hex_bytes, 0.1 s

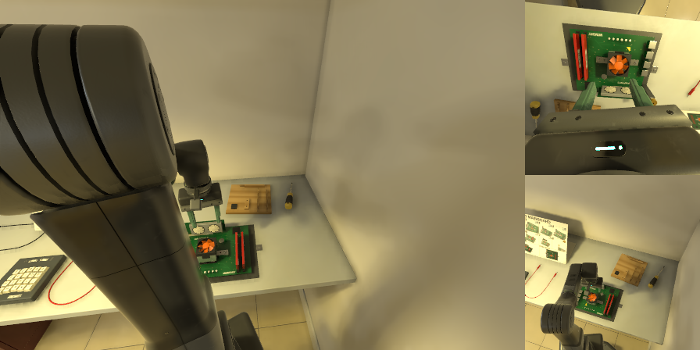R -171 470 433, 0 100 0, -96 0 -29, 60. Base. Camera 651, 0 57 82, 100 0 0

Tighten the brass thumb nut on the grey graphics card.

done
